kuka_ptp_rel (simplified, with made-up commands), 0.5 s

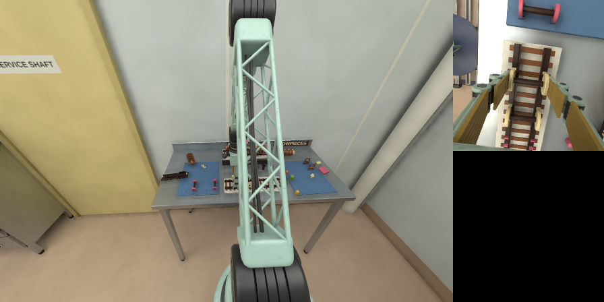R joints 52 39 126 0 15 -90, 401 -480 971, 0 0 -100, 62 -78 0, 74. Torso joints 244. Base. Camera 31 138 1691, 48 -67 -57, -81 -58 0

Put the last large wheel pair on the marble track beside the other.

PTP_REL {A1 0.00, A2 0.61, A3 0.02, A4 -0.02, A5 -0.64, A6 0.02}
GRIP(69.4)
